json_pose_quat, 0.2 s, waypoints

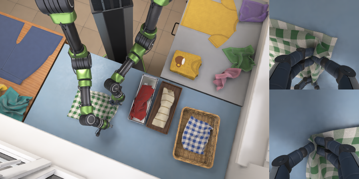R 559 -208 17, -1 6 -100, -53 -85 -5, 0, tips 0 -7 142, 12 9 145, -12 9 145. L 427 -126 34, 14 -36 -92, 53 81 -24, 0, tips 0 6 142, 12 -6 144, -12 -6 144. Base. Camera 644 -36 1268, -22 6 -97, 22 98 1
{"right": {"position": [0.559, -0.208, 0.017], "rotation": [0.029, -0.961, 0.274, 0.012], "gripper": 0.000, "thumb": [0.000, -0.007, 0.142], "index": [0.012, 0.009, 0.145], "middle": [-0.012, 0.009, 0.145]}, "left": {"position": [0.427, -0.126, 0.034], "rotation": [0.118, 0.261, 0.945, -0.161], "gripper": 0.000, "thumb": [0.000, 0.006, 0.142], "index": [0.012, -0.006, 0.144], "middle": [-0.012, -0.006, 0.144]}, "base": [0.000, 0.000, 0.000]}

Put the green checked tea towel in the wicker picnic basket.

{"right": {"position": [0.559, -0.209, 0.020], "rotation": [0.111, -0.957, 0.268, 0.017], "thumb": [0.000, 0.006, 0.136], "index": [0.012, -0.003, 0.139], "middle": [-0.012, -0.003, 0.140]}, "left": {"position": [0.428, -0.124, 0.033], "rotation": [0.098, 0.266, 0.949, -0.140], "thumb": [0.000, -0.008, 0.135], "index": [0.012, 0.004, 0.140], "middle": [-0.012, 0.004, 0.140]}, "base": [0.000, 0.000, 0.001]}
